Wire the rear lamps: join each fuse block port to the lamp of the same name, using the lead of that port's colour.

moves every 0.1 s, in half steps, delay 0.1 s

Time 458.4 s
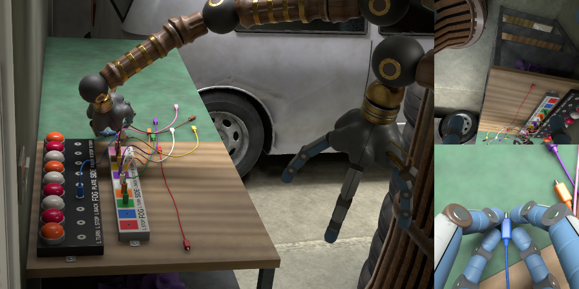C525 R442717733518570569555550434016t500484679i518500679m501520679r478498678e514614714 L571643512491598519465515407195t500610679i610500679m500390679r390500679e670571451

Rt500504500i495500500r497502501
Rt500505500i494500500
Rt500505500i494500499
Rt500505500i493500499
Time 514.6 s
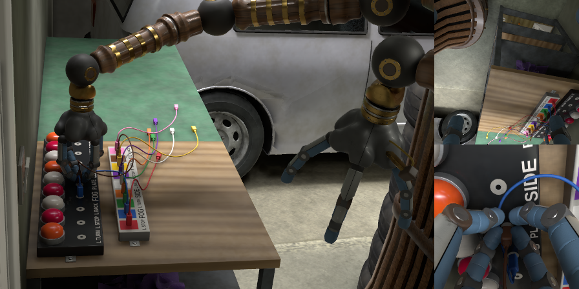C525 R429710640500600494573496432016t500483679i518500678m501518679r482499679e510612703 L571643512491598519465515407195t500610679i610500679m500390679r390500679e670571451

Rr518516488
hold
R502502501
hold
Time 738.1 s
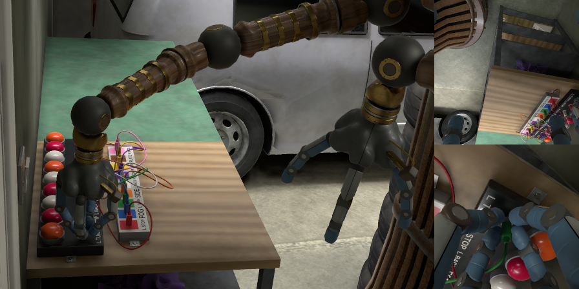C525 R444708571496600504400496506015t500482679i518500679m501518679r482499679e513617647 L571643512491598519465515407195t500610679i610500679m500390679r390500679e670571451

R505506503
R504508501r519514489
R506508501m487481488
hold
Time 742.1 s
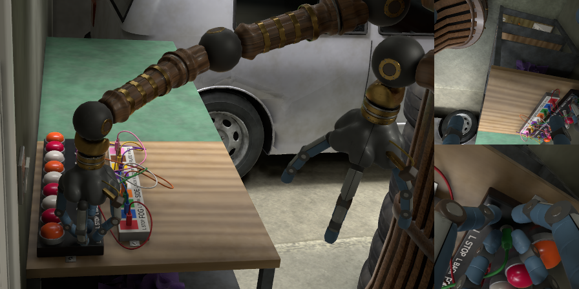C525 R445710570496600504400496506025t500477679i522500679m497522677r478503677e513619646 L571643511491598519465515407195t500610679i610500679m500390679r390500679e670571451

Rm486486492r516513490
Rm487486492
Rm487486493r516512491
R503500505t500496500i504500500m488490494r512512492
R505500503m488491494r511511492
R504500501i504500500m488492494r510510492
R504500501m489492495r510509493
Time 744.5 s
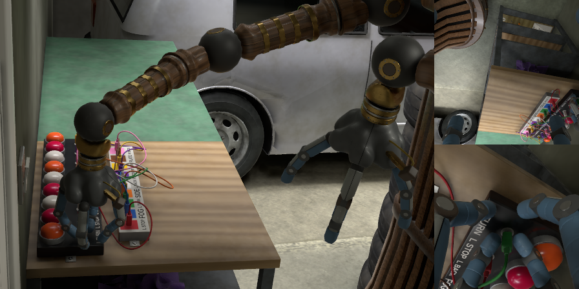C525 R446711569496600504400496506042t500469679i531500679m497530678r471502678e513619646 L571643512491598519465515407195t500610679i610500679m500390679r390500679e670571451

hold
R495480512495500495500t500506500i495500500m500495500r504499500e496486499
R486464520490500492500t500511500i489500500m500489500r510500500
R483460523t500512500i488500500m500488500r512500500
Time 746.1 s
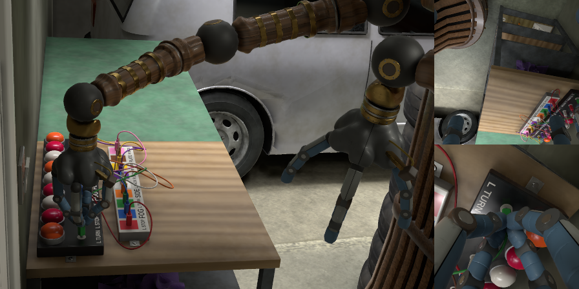C525 R442703574500600500400500506003t500489678i511500678m501512678r488499678e511615651 L571643511491598519465515407195t500610679i610500679m500390679r390500679e670571451

R503510503t500499500i501500500m499501500r499501500
R502512501i500500501m499499501r501501501
R504514501m499499501r501501501
R504516501
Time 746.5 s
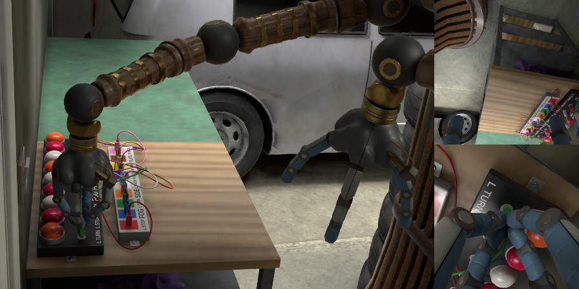C525 R442704574500600500400500506006t500487679i513500679m501513679r487499678e511616650 L571643512491598519465515407195t500610679i610500679m500390679r390500679e670571451

R503516503r502502500
Rt500501500i499500499
Rm498499501
Rr501503501
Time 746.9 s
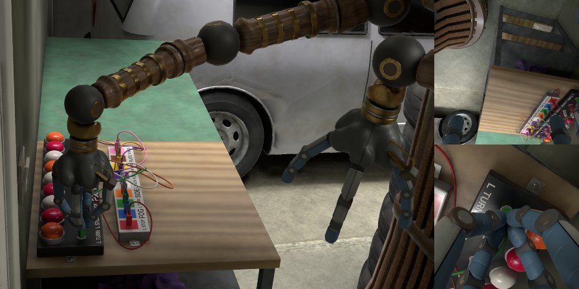C525 R442704574499600500400499506005t500487679i513499679m501512679r487498679e511616650 L571643512491598519465515407195t500610679i610500679m500390679r390500679e670571451

Rr501504501
Rt500498499i502501499m497503500r499505500
R503510503t500493499i507501499m497510500r492505500
R503502503t500487500i512501500m497518500r484505500
R501496504t500484500i517500500m497525500r476505500
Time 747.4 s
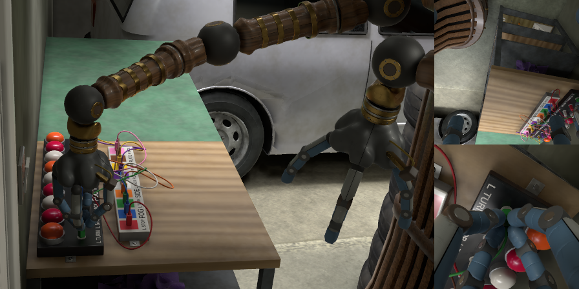C525 R442705573500600500400500506020t500480679i519500678m499519678r483501678e511616650 L571643511491598519465515407195t500610679i610500679m500390679r390500679e670571451

R501492504t500486500i515500501m500517500r474503500
R503490505t500492500m502508500r480501499
R503490505m502501500r487500499
R503494503m501499500r493499500
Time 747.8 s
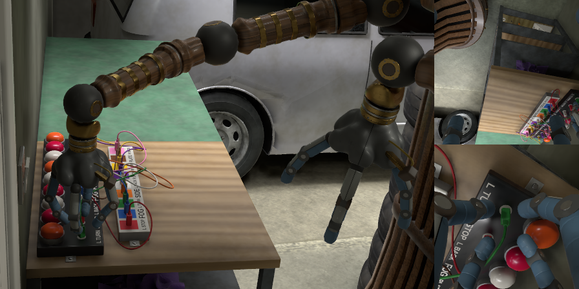C525 R442703574500600500400500506049t500466679i533500679m500535678r457503677e511616651 L571643512491598519465515407195t500610679i610500679m500390679r390500679e670571451

Rr498498501
Rr502498502
Rr505499502
Rr509499501
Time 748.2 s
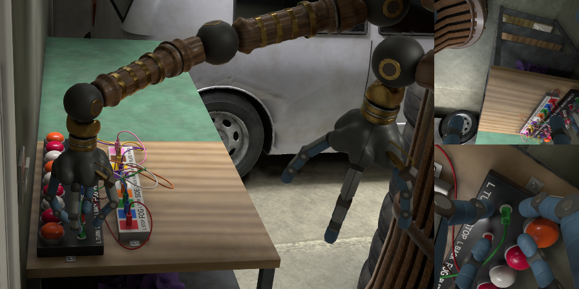C525 R442703573500600500400500506048t500466679i534500679m500534678r457501679e511616651 L571643511491598519465515407195t500610679i610500679m500390679r390500679e670571451

Rr509499500
hold
hold
R503488503500496500500r502500500
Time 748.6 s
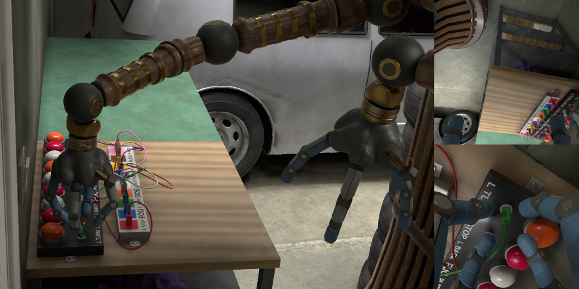C525 R442703574500600500400500506048t500466679i534500679m500534678r465500679e511616651 L571643512491598519465515407195t500610679i610500679m500390679r390500679e670571451

R503476505498488499500
R509454510498482499500
R514432517497480497500e487468532
R525416529497478497500
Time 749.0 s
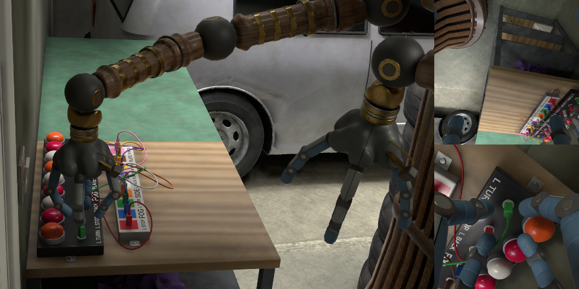C525 R443694575501600499400501494048t500466679i534500679m500534678r466500679e509612657 L571643511491598519465515407195t500610679i610500679m500390679r390500679e670571451

R539412544497478495500
R552418553497476495500
R558426560497476495500e491482584
R563436565499478494500e495478583
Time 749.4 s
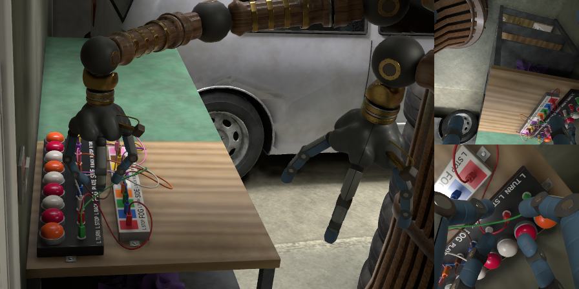C525 R453677585503600496403502476048t500466679i534500679m500534678r466500679e506607677 L571643512491598519465515407195t500610679i610500679m500390679r390500679e670571451

R566442570498478492500
R571448572498476492500
R571454573498476492500
R571460573500478492500e514496575
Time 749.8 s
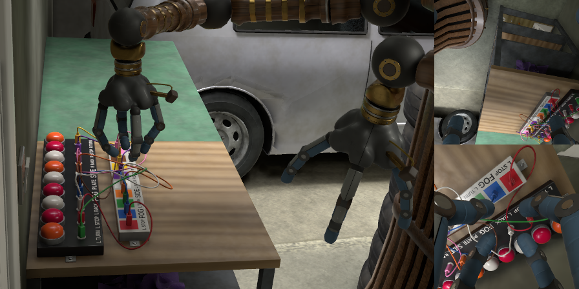C525 R468665600507600496409504460048t500466679i534500679m500534678r466500679e508605697 L571643512491598519465515407195t500610679i610500679m500390679r390500679e670571451

R571464573500478492500e515492570
R563472565500476492500e514494558
R552480553500478492500
R536486537501482494500
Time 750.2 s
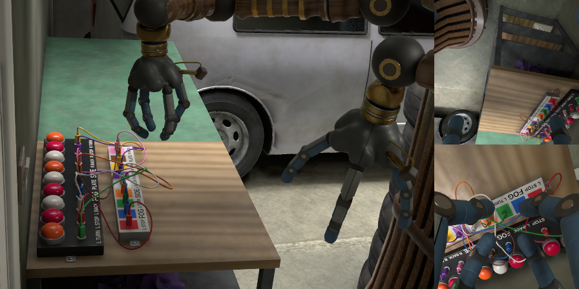C525 R482659613511599497417508445048t500466679i534500679m500534678r466500679e511604712 L571643512491598519465515407195t500610679i610500679m500390679r390500679e670571451

R522490523501488496500
R513496511501494496500
hold
hold
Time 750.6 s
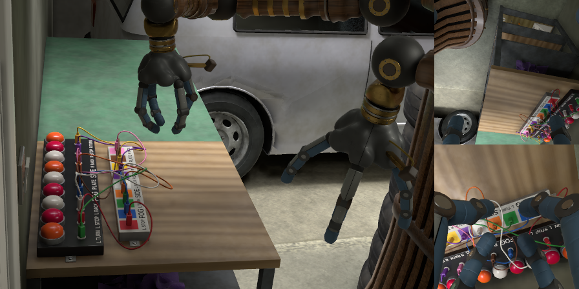C525 R485658616514599498420510440048t500466679i534500679m500534678r466500679e512604714 L571643511491598519465515407195t500610679i610500679m500390679r390500679e670571451

R501498504
hold
hold
hold
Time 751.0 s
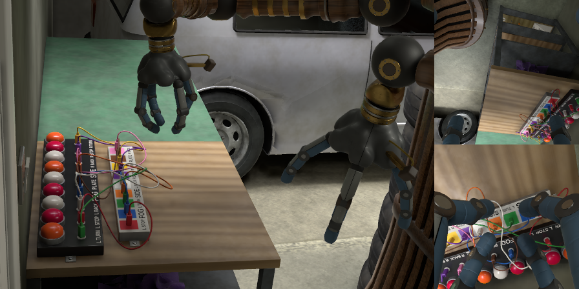C525 R485658616514599498420510440048t500466679i534500679m500534678r466500679e512604714 L571643512491598519465515407195t500610679i610500679m500390679r390500679e670571451

hold
hold
hold
hold
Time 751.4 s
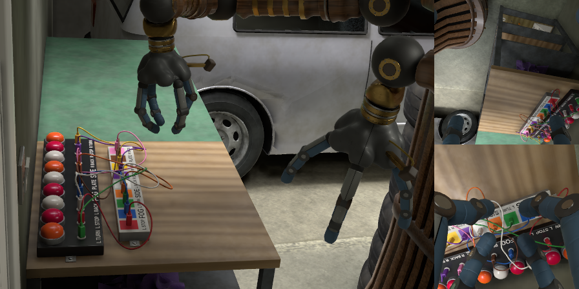C525 R485658616514599498420510440048t500466679i534500679m500534678r466500679e512604714 L571643511491598519465515407195t500610679i610500679m500390679r390500679e670571451

done
